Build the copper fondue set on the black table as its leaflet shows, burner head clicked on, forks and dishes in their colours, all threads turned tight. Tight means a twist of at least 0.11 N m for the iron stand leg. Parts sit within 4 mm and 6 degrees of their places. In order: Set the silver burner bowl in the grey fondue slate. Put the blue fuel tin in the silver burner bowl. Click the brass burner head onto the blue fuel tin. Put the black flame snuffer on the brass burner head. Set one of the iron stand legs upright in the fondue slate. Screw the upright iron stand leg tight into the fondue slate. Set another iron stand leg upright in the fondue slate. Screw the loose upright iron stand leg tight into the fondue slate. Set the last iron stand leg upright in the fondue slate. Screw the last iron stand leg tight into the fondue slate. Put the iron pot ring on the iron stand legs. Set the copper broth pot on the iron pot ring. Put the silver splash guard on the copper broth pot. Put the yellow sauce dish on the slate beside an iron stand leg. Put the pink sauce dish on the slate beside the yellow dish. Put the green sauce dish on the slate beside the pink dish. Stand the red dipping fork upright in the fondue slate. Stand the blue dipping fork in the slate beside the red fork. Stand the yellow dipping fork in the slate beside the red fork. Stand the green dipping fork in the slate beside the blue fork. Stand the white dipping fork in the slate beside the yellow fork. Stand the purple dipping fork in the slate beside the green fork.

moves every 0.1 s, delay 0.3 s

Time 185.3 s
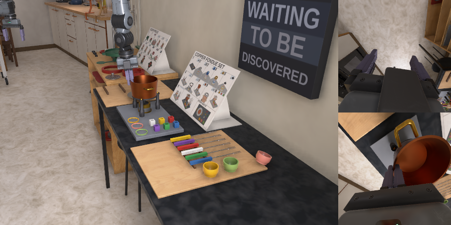C524 R457619596510600500599490506006e443474601 L254596742500600500600500503094e245542655

hold
hold
hold
hold
hold
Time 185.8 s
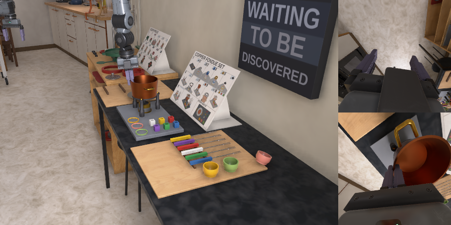C524 R457619596509600500599491506006e443474601 L254596742500600500600500503094e245542655

R500492499
R500476500
R500472514500502501540
R500481538500504502540
